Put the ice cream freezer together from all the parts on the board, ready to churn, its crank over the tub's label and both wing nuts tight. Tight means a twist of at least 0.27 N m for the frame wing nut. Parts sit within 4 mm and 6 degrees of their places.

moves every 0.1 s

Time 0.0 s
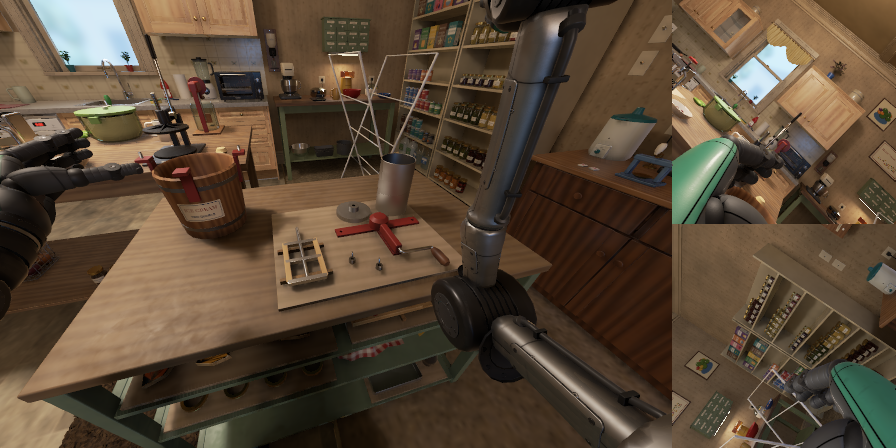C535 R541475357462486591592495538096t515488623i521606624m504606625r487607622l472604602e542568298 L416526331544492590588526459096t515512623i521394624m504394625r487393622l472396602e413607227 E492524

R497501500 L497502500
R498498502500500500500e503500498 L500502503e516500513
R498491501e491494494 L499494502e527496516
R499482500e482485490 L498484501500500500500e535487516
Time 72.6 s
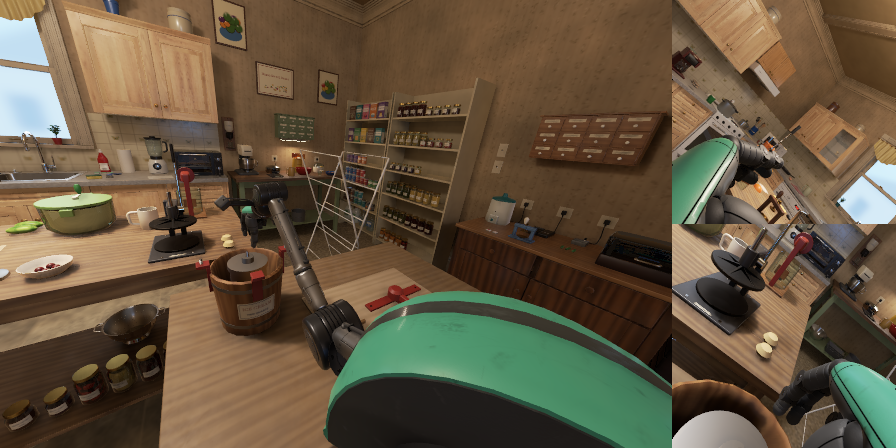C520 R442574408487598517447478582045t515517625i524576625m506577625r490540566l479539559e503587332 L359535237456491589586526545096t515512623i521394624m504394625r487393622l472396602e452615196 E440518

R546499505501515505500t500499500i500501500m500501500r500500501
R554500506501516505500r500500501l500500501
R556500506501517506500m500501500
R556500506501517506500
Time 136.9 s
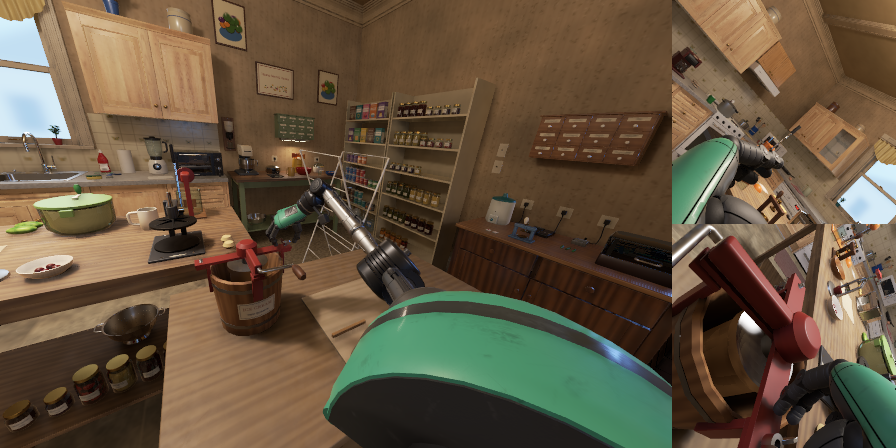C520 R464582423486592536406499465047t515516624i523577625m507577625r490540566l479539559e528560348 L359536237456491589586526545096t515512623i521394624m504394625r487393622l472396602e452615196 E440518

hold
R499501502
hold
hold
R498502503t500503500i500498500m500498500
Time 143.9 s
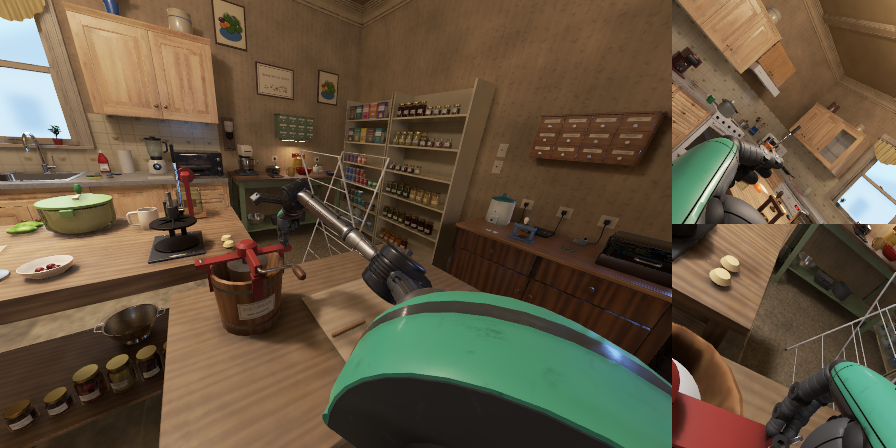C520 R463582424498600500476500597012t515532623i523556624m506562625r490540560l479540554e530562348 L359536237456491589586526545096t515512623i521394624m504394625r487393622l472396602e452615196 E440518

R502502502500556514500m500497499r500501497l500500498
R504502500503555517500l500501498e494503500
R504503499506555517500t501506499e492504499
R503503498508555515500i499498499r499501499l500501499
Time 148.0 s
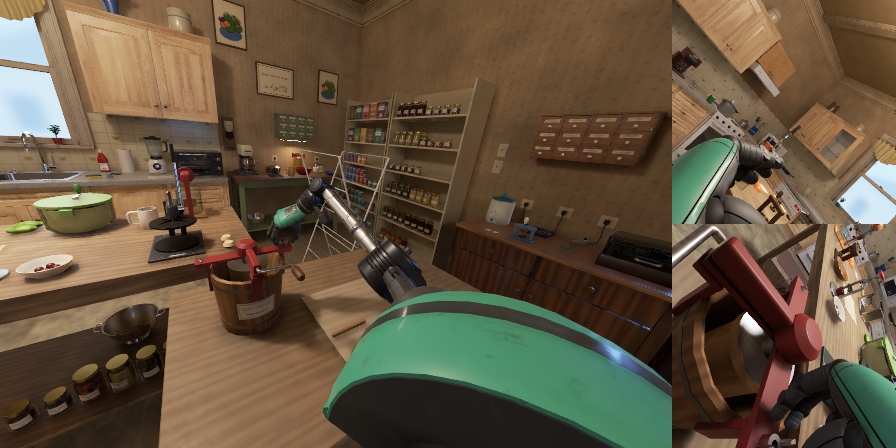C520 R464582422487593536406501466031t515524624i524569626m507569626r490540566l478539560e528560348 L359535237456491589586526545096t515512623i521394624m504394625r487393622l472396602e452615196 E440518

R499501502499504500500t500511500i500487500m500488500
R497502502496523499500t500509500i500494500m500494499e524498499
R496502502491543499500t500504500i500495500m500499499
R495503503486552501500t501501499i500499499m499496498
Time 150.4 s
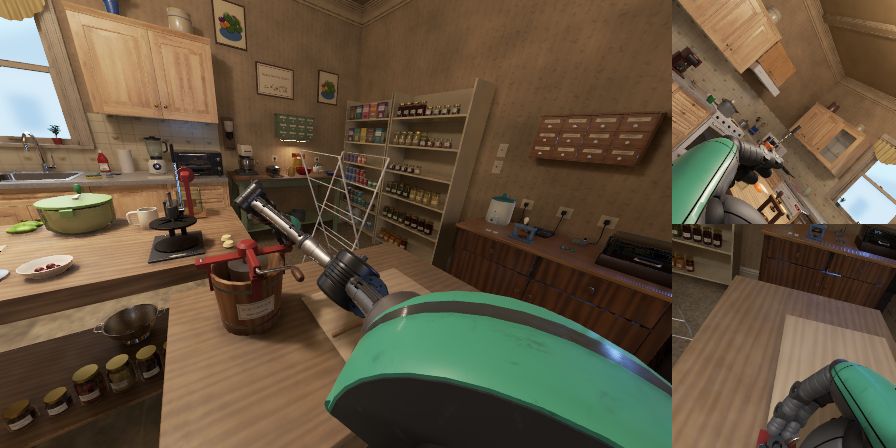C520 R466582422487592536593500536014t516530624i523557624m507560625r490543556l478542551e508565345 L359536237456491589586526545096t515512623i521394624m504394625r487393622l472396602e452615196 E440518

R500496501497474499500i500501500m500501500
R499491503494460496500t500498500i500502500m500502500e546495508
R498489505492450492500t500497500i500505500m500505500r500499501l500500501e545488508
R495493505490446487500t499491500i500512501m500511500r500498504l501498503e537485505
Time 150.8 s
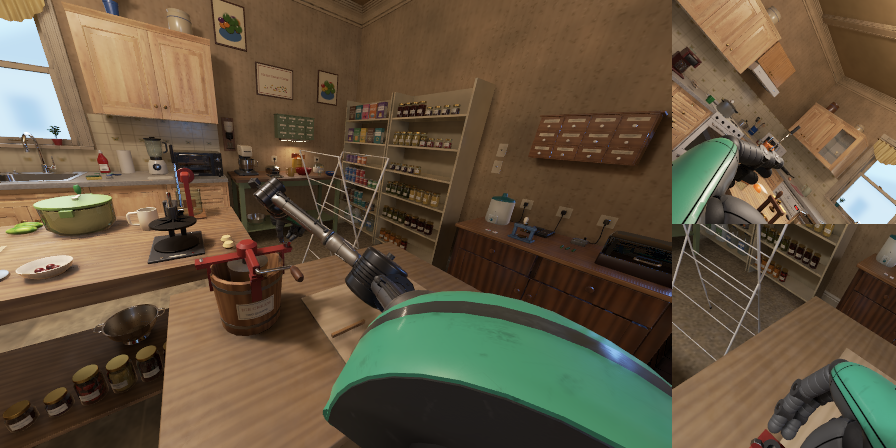C520 R465579423479596516558499581020t516527624i523561624m507564625r490542557l478542552e522564347 L359535237456491589586526545096t515512623i521394624m504394625r487393622l472396602e452615196 E440518

R493499504491445483500t499487500i501517501m499515500l501497504
R493501503495445482500t499490500r500499507l501498506
R493501502498445484500t500495500
R495501501501444489500i500503500m500502500r500500504
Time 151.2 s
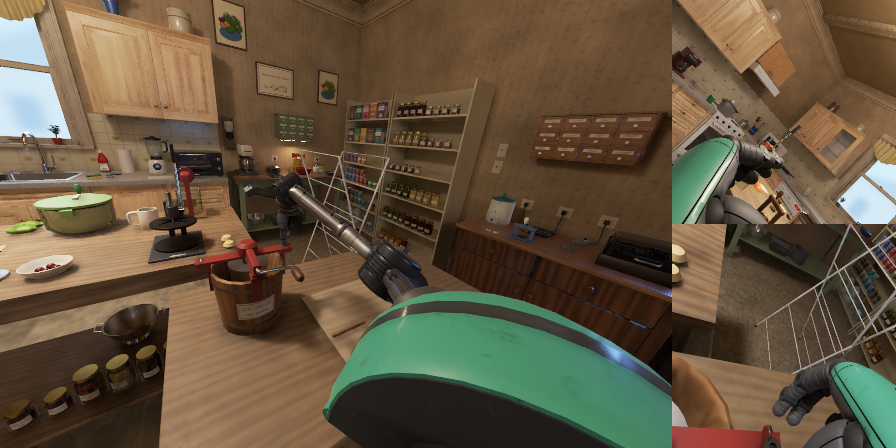C520 R464578422499600500484500599045t515516624i524576625m506577625r491540564l479539558e528561348 L359536237456491589586526545096t515512623i521394624m504394625r487393622l472396602e452615196 E440518

R497501501502443493500l500500502
R498500500505443493500r500500502
R498500499508443492500
R498500498513444491500
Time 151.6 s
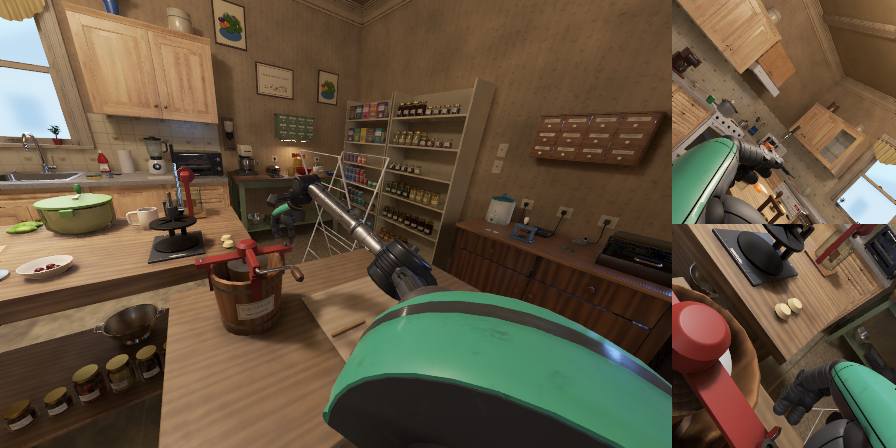C520 R464578422508599510418500557046t515516624i524577625m506577625r491540566l479539559e533559348 L359535237456491589586526545096t515512623i521394624m504394625r487393622l472396602e452615196 E440518

R499500498517445493500
R501503499517446496500
R502507500515448499500
R501511501510457501500
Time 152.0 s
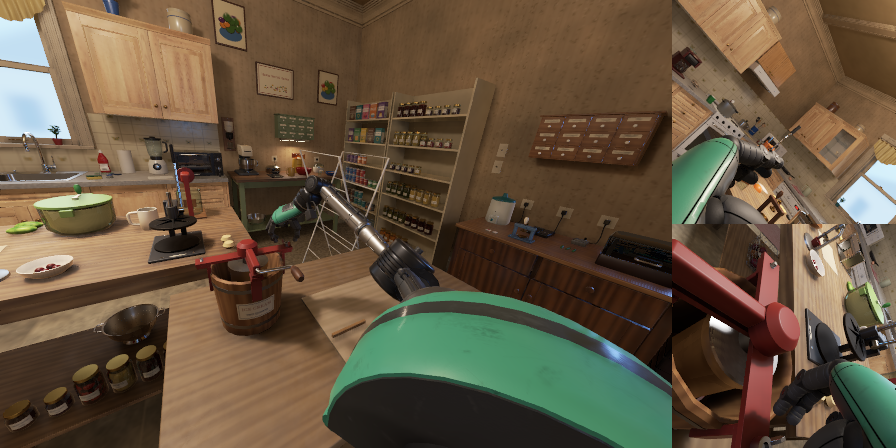C520 R464579422495593536401501486046t515516624i524577625m506577625r491540566l479539559e534560348 L359535237456491589586526545096t515512623i521394624m504394625r487393622l472396602e452615196 E440518

R500514502505470501500
R499510502502484501500
hold
hold
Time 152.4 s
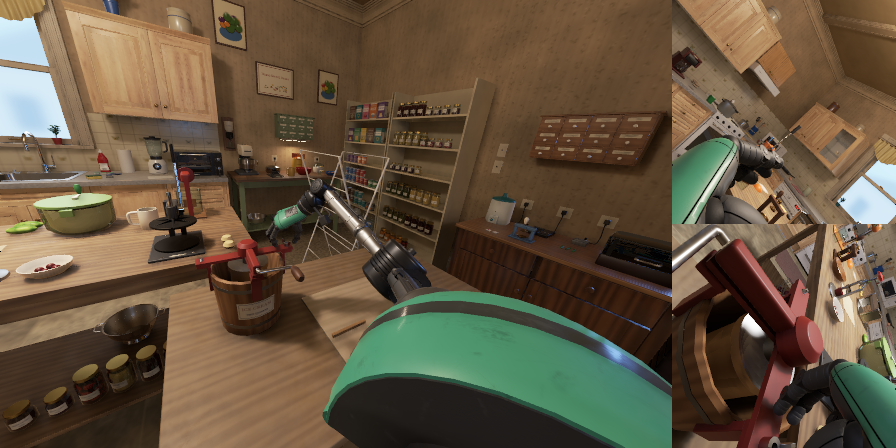C520 R464582422487592537406500466046t515516624i524577625m506577625r491540566l479539559e531560348 L359536237456491589586526545096t515512623i521394624m504394625r487393622l472396602e452615196 E440518

hold
R500501503t500506500i500495500m500494500
R500500504t500511500i500489500m500489500
Rt500512500i500489500m500488500
R498501503499503499500t500510500i500489500m500488500
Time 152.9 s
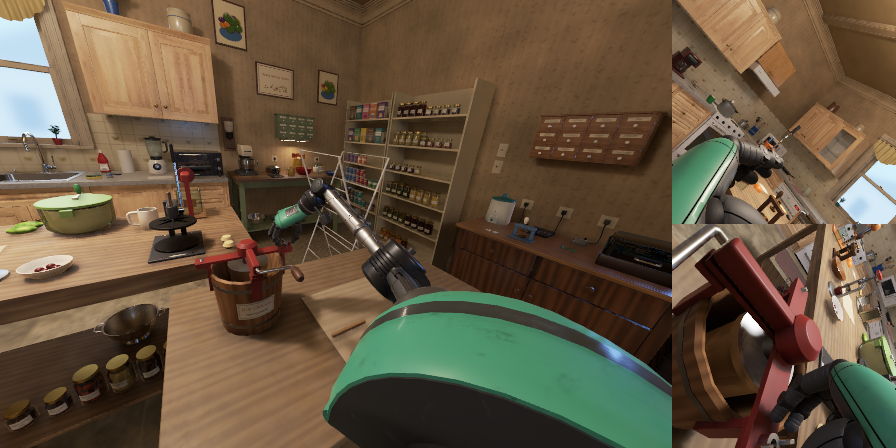C520 R465582422487592536406500466027t515526624i524568625m506567625r491540566l479539559e530560348 L359535237456491589586526545096t515512623i521394624m504394625r487393622l472396602e452615196 E440518

R497502502495522499500t500509500i500495500m500495500
R495502502491543499500t500503500i500495500m500498500e528497498
R495503503486553501500t500500499i500499500m500498499e522495499
R495504505482554505500t501503498i500498499m500495498r499500499l500500499e510495500
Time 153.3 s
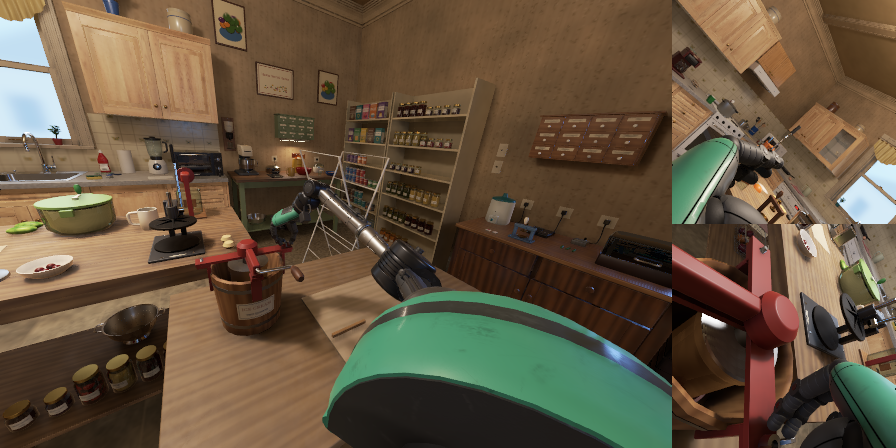C520 R464582422504596527401500514018t514529625i524561625m506564626r491540566l479539559e535560348 L359535237456491589586526545096t515512623i521394624m504394625r487393622l472396602e452615196 E440518

R497504506482554508500t502507498i499498499m500494498r500500497l501500497
R499503506484555510500t502508498r500500497
R499503505489556509500i500499500r500500497l501500497
R500503504494557508500i500499500r500500497l500500497
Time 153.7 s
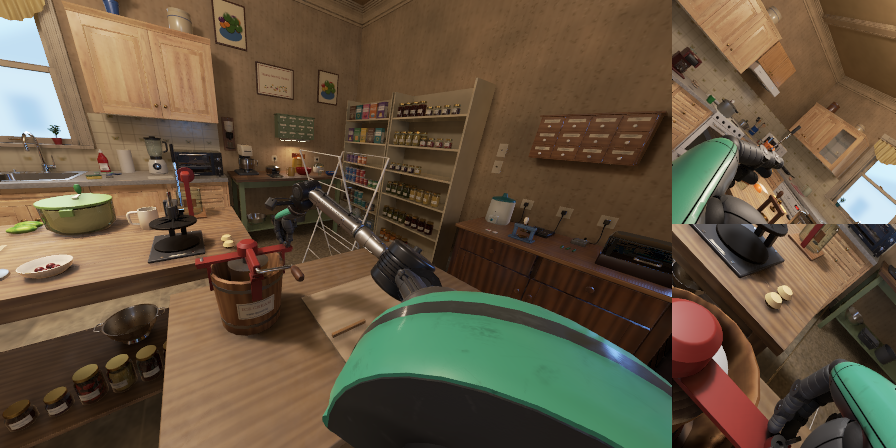C520 R464582423502600502440500580014t515531623i523559624m507561625r490540563l479539556e534560348 L359535237456491589586526545096t515512623i521394624m504394625r487393622l472396602e452615196 E440518

R500503504497557508500r500500497
R501503503498556510500m499496499r500500497l500500498
R502503502500556514500r500500497l500501498
R503503500502555517500t501507499
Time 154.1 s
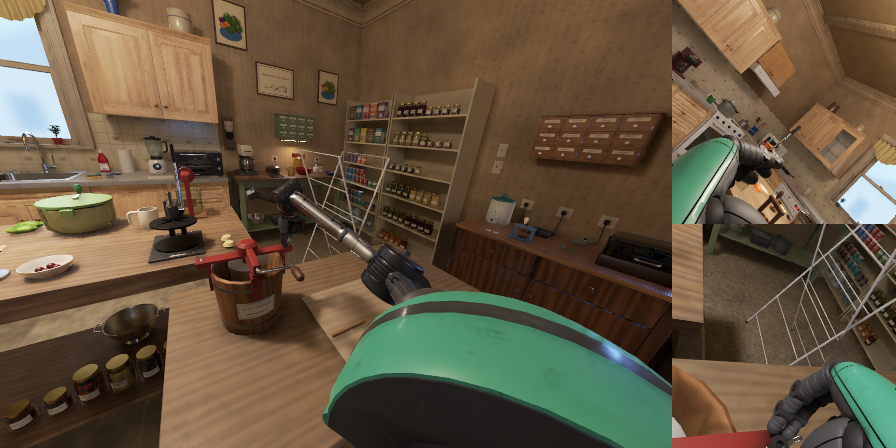C520 R465582423488599503516499599013t515531623i523559624m506560625r490540559l479539553e529563348 L359535237456491589586526545096t515512623i521394624m504394625r487393622l472396602e452615196 E440518

R503503499506555517500i500499500r500501498l500501498
R502503498508555515500m500496499e481504498
R501504498507556510500t500507498l500501499
R499504498505553505500i500499500m500495499r499501499
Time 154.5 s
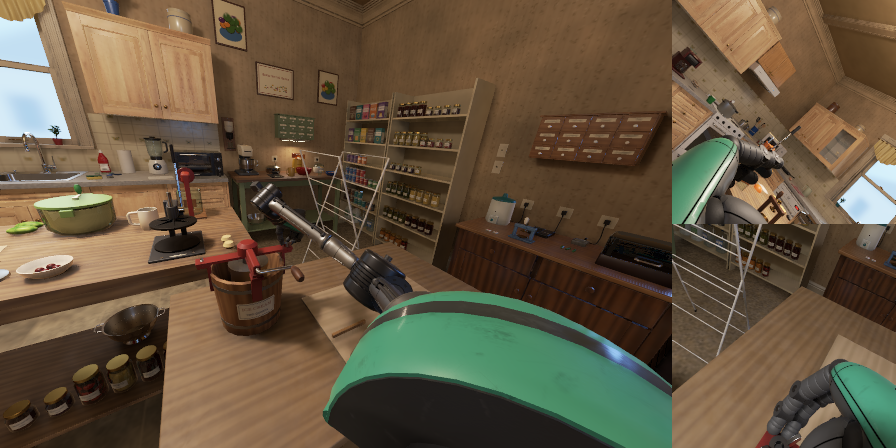C520 R465582423478593529581501559013t516531624i523558624m506560625r491541557l479541551e518566346 L359535237456491589586526545096t515512623i521394624m504394625r487393622l472396602e452615196 E440518

R498504499502535501500
R498504500500515499500
R500504501t500508498i500499500r500501499l500501500
hold
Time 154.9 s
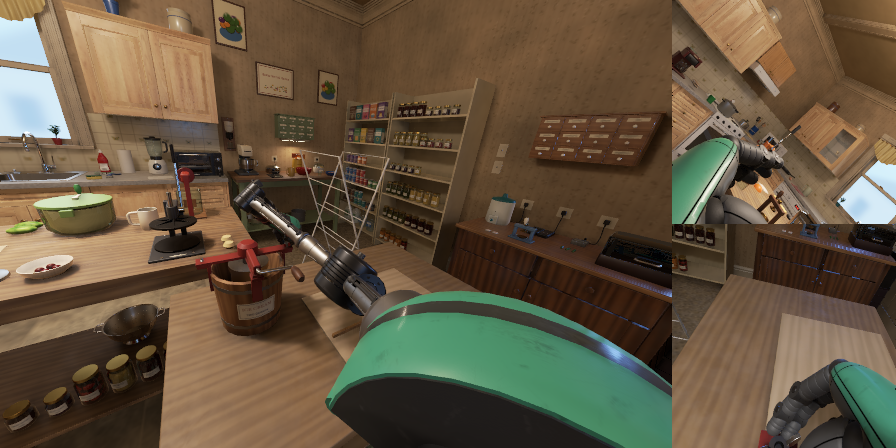C520 R466582423488592537595500531012t516532624i523557624m507560625r490542557l478541551e507564345 L359536237456491589586525545096t515512623i521394624m504394625r487393622l472396602e453615196 E440518

R500504501499499500500t500506499m500497499
R500505500499498500500t500502500m500499500l500499500
R501504499499494500500t499500500i500501500m500501500r500499500
R501501500498485499500t499499499i500502500m500502500
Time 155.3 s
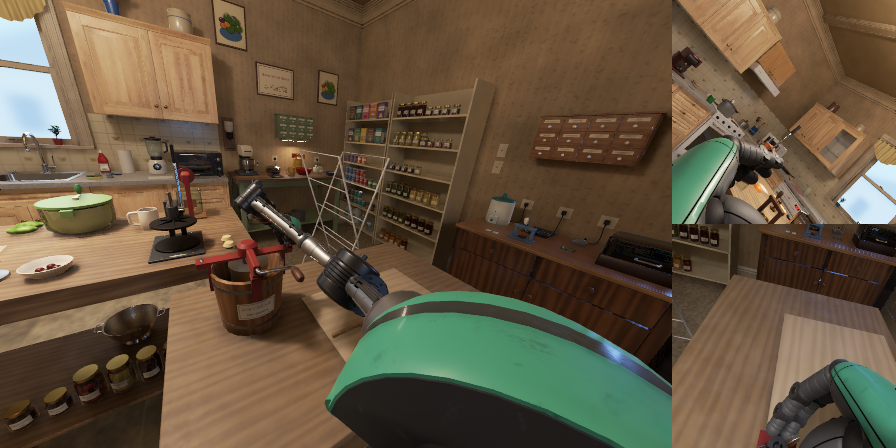C520 R466582423487592537594500534013t517530625i523557624m507560625r490542556l478541551e509565345 L359536237456491589586526545096t515512623i521394624m504394625r487393622l472396602e452615196 E440518

R500496502497475498500t499499499i500503500m500503500
R500491504494461496500t499498499i500504500m500503500
R498490504492450492500t499495500i500508500m500507500r500500502l501500501e546489507
R496494504491446487500t499489501i500513501m500512500r500499504l501498503e538485506
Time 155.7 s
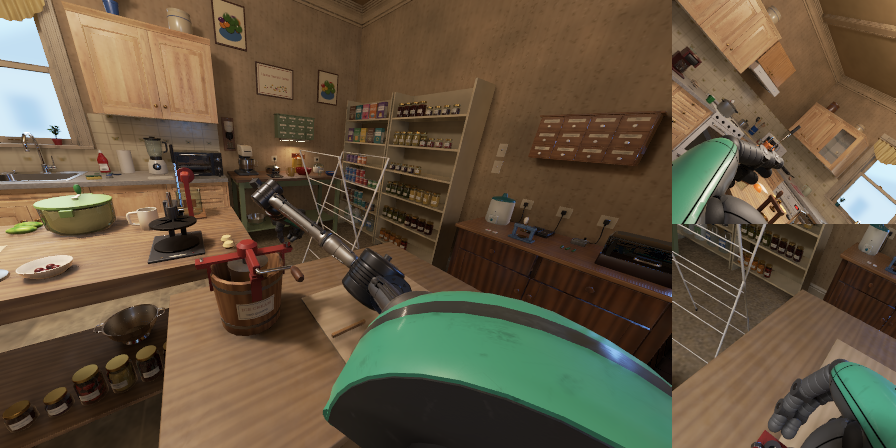C520 R466579423478595520566499575020t516528624i523562624m507564625r490541557l478541551e522565347 L359536237456491589586526545096t515512623i521394624m504394625r487393622l472396602e452615196 E440518

R494498504491445483500t499488501i501515501m499513500r500499503l501499505e526485504
R493501503494445482500r500499506
R493501502498444484500t500496500l500500502
R495501501501443488500i500502500r500500504l500500502
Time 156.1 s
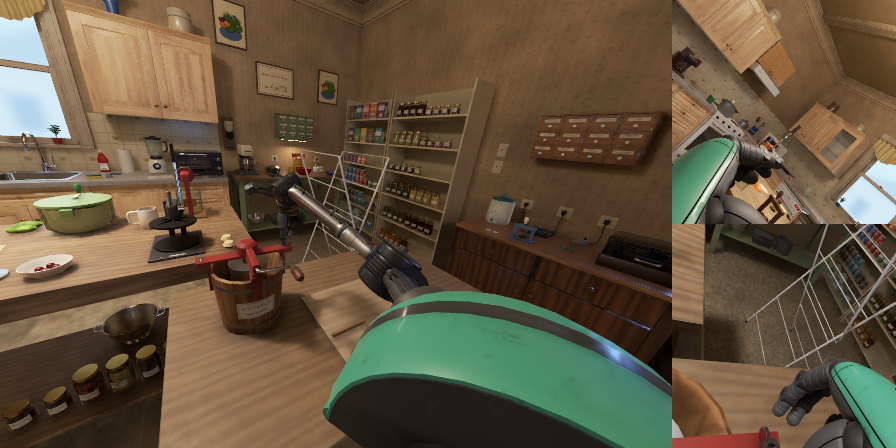C520 R465578423496600500494500600045t515516624i524576625m506577625r490540563l478540556e529560348 L359535237456491589586526545096t515512623i521394624m504394625r487393622l472396602e452615196 E440518

R498501500502443492500r500500502
R499500499505443493500r500500502l500500502
R498500499508443492500
R498499498513444491500l500500501
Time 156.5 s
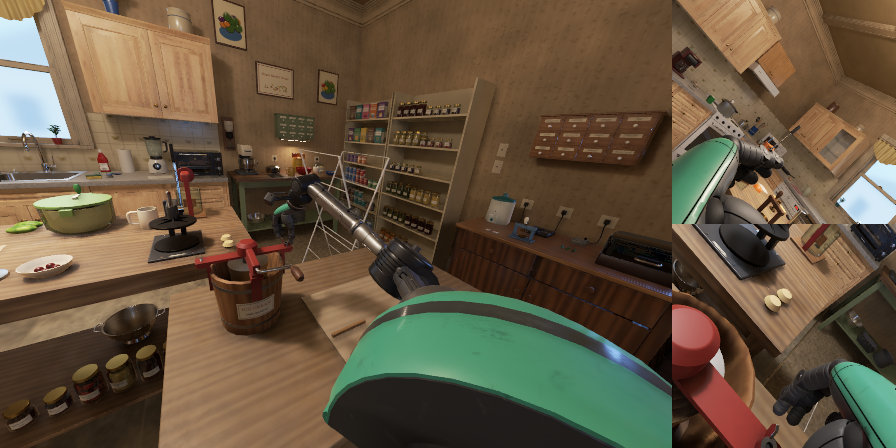C520 R464578422507599507424500565046t515516624i524577625m506577625r490540566l478539558e533559348 L359535237456491589586526545096t515512623i521394624m504394625r487393622l472396602e452615196 E440518

R498499498517445493500l501500501
R501503498517446496500
R503507499515448499500
R502512501510457501500
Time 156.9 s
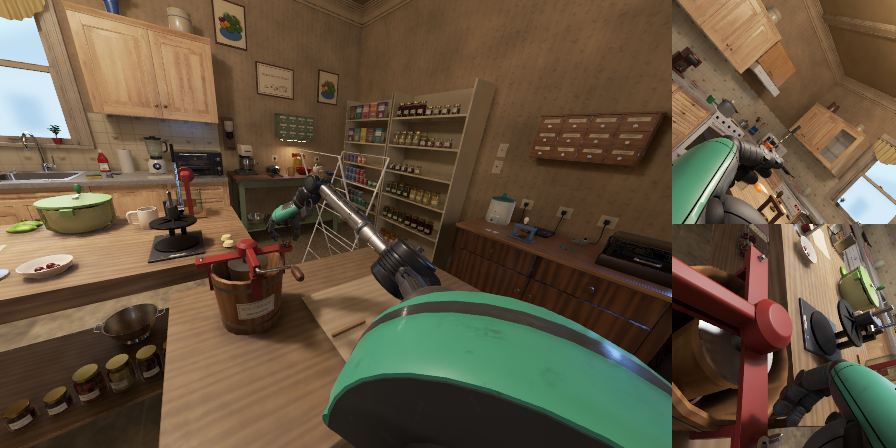C520 R465578422498594534400500493046t515516624i524577625m506577625r490540566l479539559e534559348 L359535237456491589586526545096t515512623i521394624m504394625r487393622l472396602e452615196 E440518

R500515502505469501500
R499511502502484501500
hold
hold
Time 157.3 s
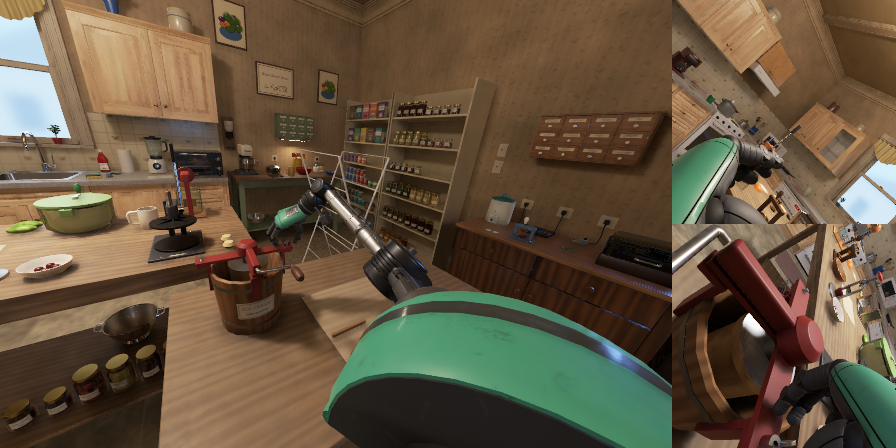C520 R465582422487592536406500465046t515516624i524577625m506577625r490540566l479539559e531560348 L359535237456491589586526545096t515512623i521394624m504394625r487393622l472396602e452615196 E440518

hold
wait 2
R498501503t500506500i500495500m500494500
R498500504500500499500t500511500i500489500m500489500
Rt500512500i500488500m500488500
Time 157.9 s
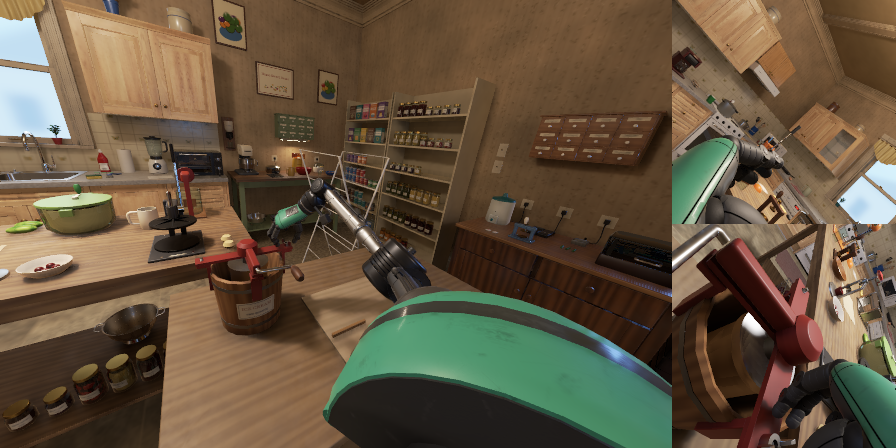C520 R465582422487592536406500466036t515521624i524572625m506571625r490540566l479539559e530560348 L359535237456491589586526545096t515512623i521394624m504394625r487393622l472396602e452615196 E440518

R498500502499503500500t500511500i500488500m500488500
R497502502495523499500t500509500i500495500m500495500e521497499
R495502503490544499500t500504500i500495500m500497500
R495503503485554501500t500502499i500499500m500497499
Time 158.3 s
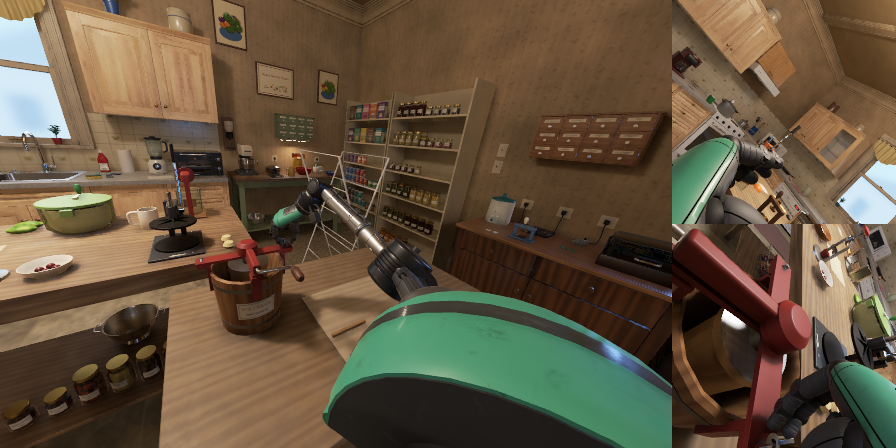C520 R465582423499595532400501496017t515531625i524562625m506564626r490540566l479539559e534560348 L359535237456491589586526545096t515512623i521394624m504394625r487393622l472396602e452615196 E440518

R495504504482555505500t501508497i499496498m500493497r500501498l500500499
R497505506482555509500t503515495i499494497m500491496r500500497l500500497
R498504506485556511500t503516495i499494498r500500497
R499504505490557509500t503516495i499495499m499492497r500500497l501500498
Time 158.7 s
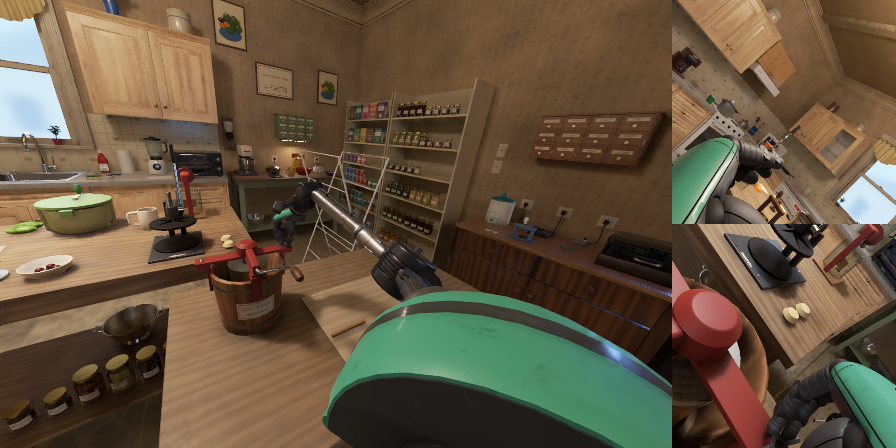C520 R464582423504600506427499568012t515532624i523557624m507560624r490540563l479540557e535560348 L359535237456491589586526545096t515512623i521394624m504394625r487393622l472396602e452615196 E440518

R499504505494558508500r500500497l501501498
R499504504496559509500r500500497l501501498
R499505503497556511500m500494498r500500497l500500498
R500504503499544510500t503515495m500493498r500500497l500500498e493501500
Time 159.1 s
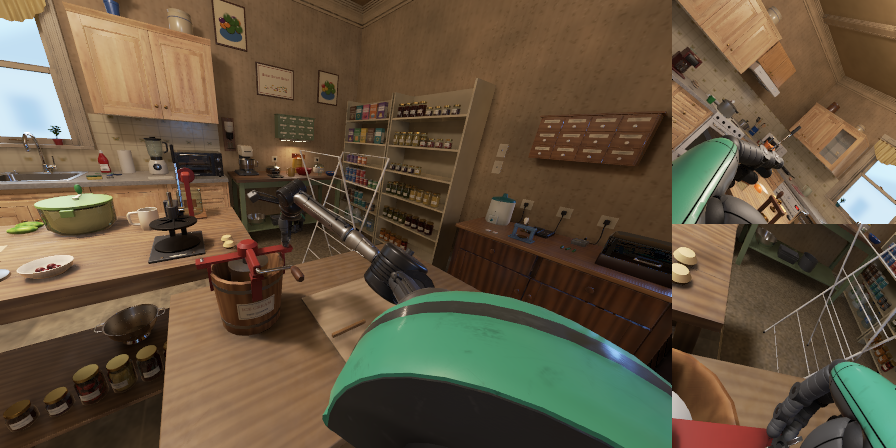C520 R464582423491600501499499600010t514533623i522555623m506560624r490540560l479540554e530562348 L359536237456491589586526545096t515512623i521394624m504394625r487393622l472396602e452615196 E440518

R500504503500531509500m500492497l500500498e499499500
R500504502501524508500
R500504502501523508500t506515496m499491497r499501498l500501498
R500504502502523507500
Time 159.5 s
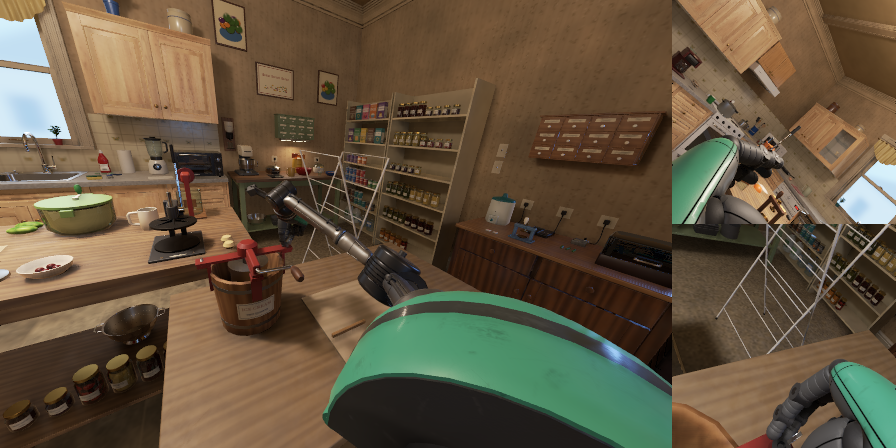C520 R464582423480598509537499593010t512533623i522553623m507561625r490540558l479541552e528563348 L359535237456491589586526545096t515512623i521394624m504394625r487393622l472396602e452615196 E440518

R500504502502523507500t508516495i501500500r500501499
R500504502503523506500t509516495i500499500r500502499
R500504501503523506500
R500504501503524505500
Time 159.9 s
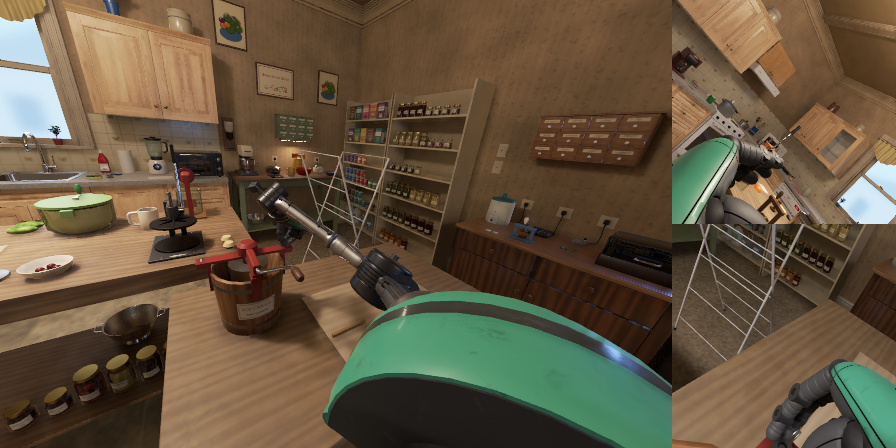C520 R464582424476595521564499577010t510533623i522552623m507562626r490542556l478541551e524565347 L359535237456491589586526545096t515512623i521394624m504394625r487393622l472396602e452615196 E440518

R501504501502524504500t512515496
R501504501502524503500t507517496i500498500m499488496
R500504501501525502500
R500504501500525500500
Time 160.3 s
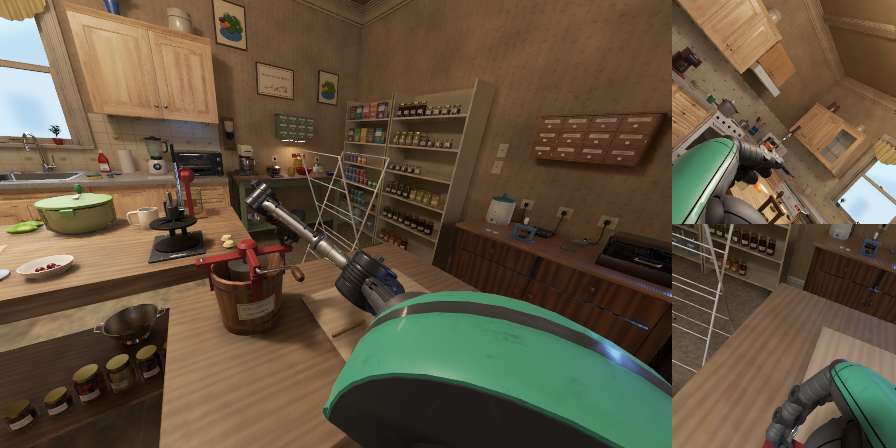C520 R465582424480592533585500552009t506533623i522551623m509563627r490542556l478541551e516566346 L359536237456491589586526545096t515512623i521394624m504394625r487393622l472396602e452615196 E440518

R500505501499524500500t510514496r500501500
R501505501499516500500t511510498i501502501m497489496
Rt512508499i501503501m497490496
Rt512506500i501505501m497493497r500500501l500500501
